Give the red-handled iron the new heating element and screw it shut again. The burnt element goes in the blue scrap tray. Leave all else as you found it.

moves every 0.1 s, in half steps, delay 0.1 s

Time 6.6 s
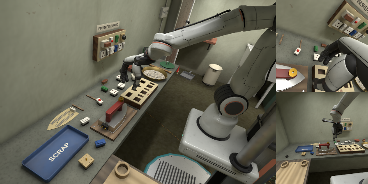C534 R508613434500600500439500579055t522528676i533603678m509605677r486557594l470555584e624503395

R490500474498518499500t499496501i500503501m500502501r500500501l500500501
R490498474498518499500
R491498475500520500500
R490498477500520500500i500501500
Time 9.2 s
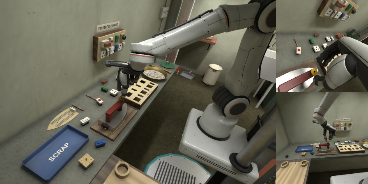C534 R500618417500600500481500598033t521539677i534592678m509595678r486557594l469555585e603505394

R502532501t500503500i500494500m500495500
R502526501500502500500t500503500m500495500
R503524500t500501499i500498499m500499499
R502518501t501509497i499495498m500495498r500500497l501500498
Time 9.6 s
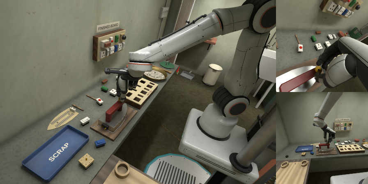C534 R500624417500600500481500598022t521544677i534587678m508588678r486557594l469555585e600505394

R503510500t501510497r500500496l501501496
Rt501510498i499494499m500496499r500500496
Rt501510498m500496499r500500496l501501496
Rt501511497i499493498m500495498r500500496l500501497
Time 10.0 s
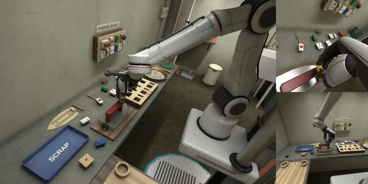C534 R500626417500600500481500598019t521546676i534587678m508587677r486557590l470556581e598506394

Rt501512497r500501496l500501497
Ri499493498m500494498r500501497l500501497
Rt502514496r500501497l500501497
R503502502498492499500i499492498m500494498r499501497
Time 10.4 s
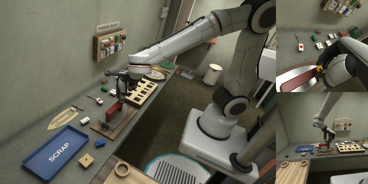C534 R500626417500600500481500598019t521546676i534586678m509586677r486558585l469558577e599506394

R503502502498460499500t502516496m500493498r499502498
R503502502500428500500t501516495i498491497r499502498l500500499
R503502502500412500500t501517495i498491497r500502498
R503502502499410502500t501518494i498490496m500493497l501501498
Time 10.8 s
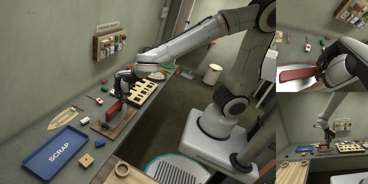C534 R500626417501600500447501585018t522547676i534586678m509586677r485560582l469558575e606504395

R504502501499432502500t501519494m500492497r500501498
R504502501500456503500
R503504500500470503500
R503502500499472502500
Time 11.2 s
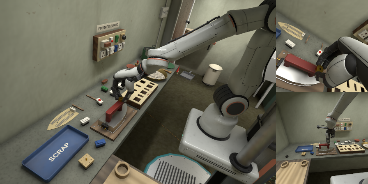C534 R500626417501600500416501554018t522547676i534586678m509586677r486561580l469559573e615503396

R503502500498472499500
R503504500500472500500
R503504500499472502500t501519494i498489497r500501499l500500499
R503502500499476502500
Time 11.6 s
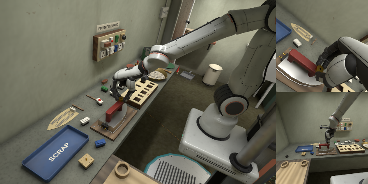C534 R500626417501600500406501535018t522547676i534586677m509586677r486561580l469559573e617503396

R503504500498478499500
R503504500498478499500
R503504500500478500500
R503504500500478500500
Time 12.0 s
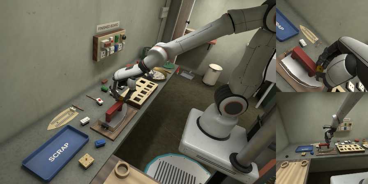C534 R500626417501600500402501519018t522547676i534586678m509586677r486561580l469559572e617503396

R503504500498480499500
R503504500497478500500
R503504500497478500500
R501502498500486500500
